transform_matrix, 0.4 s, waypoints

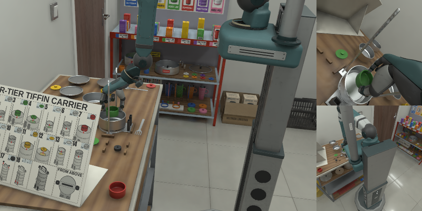R 535 151 996, 1 1 -100, 96 27 1, 31, tips 15 15 124, 15 76 126, 6 45 63. Base. Camera 98 1281 1620, 19 -87 -45, -97 -24 6
matrix: -0.266 0.964 0.010 0.535 0.964 0.266 0.008 0.151 0.005 0.012 -1.000 0.996; gripper: 0.031; thumb: 0.015 0.015 0.124; index: 0.015 0.076 0.126; middle: 0.006 0.045 0.063
base: 0.000 0.000 0.000

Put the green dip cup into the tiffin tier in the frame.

matrix: -0.258 0.966 -0.005 0.533 0.966 0.258 0.011 0.150 0.011 -0.002 -1.000 0.966; gripper: 0.015; thumb: 0.016 0.023 0.123; index: 0.016 0.067 0.125
